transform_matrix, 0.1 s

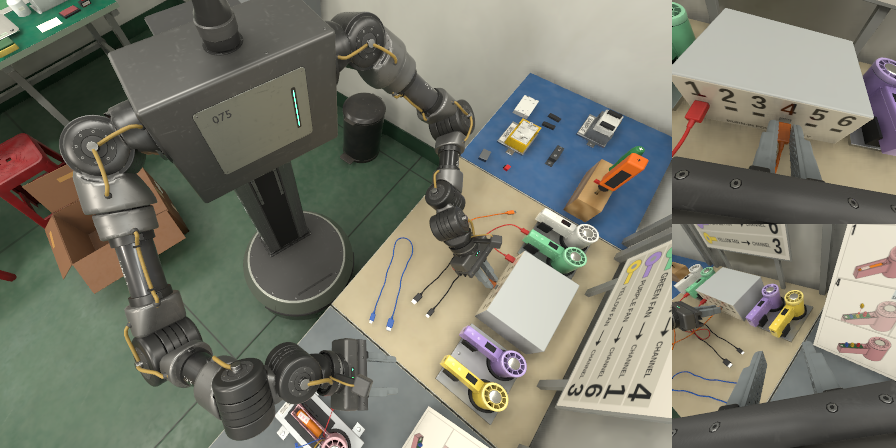R 629 -32 221, 45 67 -59, 83 -55 1, 43. L 601 353 56, 78 23 -58, 28 -96 -1, 15. Base. Camera 593 -111 894, -39 22 -89, 54 84 -2
right matrix: 0.321 0.834 0.449 0.629 0.493 -0.552 0.672 -0.032 0.809 0.006 -0.588 0.221; gripper: 0.043
left matrix: 0.563 0.282 0.777 0.601 0.159 -0.959 0.233 0.353 0.811 -0.007 -0.585 0.056; gripper: 0.015
base: 0.000 0.000 0.000

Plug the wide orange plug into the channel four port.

right matrix: 0.322 0.834 0.448 0.631 0.494 -0.552 0.672 -0.032 0.808 0.005 -0.589 0.221
left matrix: 0.558 0.284 0.780 0.611 0.160 -0.959 0.234 0.355 0.814 -0.006 -0.580 0.056; gripper: 0.000
